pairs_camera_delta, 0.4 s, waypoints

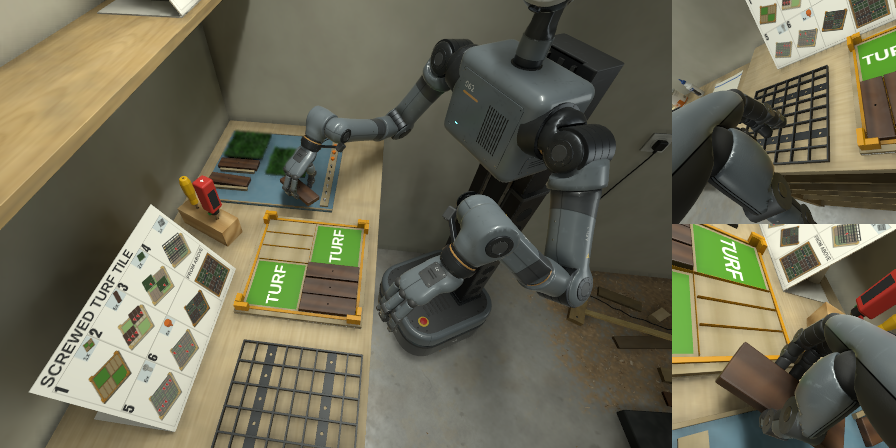R -108 -112 1085, 0 64 77, -74 52 -43, 43, tips 17 18 124, 26 77 124, 6 77 124, -13 42 56. L 149 157 690, 0 63 77, 93 -29 24, 96, tips 17 13 122, 29 -106 123, 6 -107 125, -18 -107 121. Base. Camera 1726, 0 -63 -77

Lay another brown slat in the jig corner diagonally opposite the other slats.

R: position x=-10 y=+47 z=-36 rotation rx=-0.3 ry=-16.3 rz=-19.1 grip=-15 thumb thumb_x=+1 thumb_y=+13 thumb_z=-2 index index_x=-1 index_y=-7 index_z=-1 middle middle_x=+0 middle_y=-7 middle_z=-2 ring ring_x=+0 ring_y=+0 ring_z=+1 | L: position x=+0 y=+0 z=+0 | base forward=+0 left=+0 turn_left=+0.0
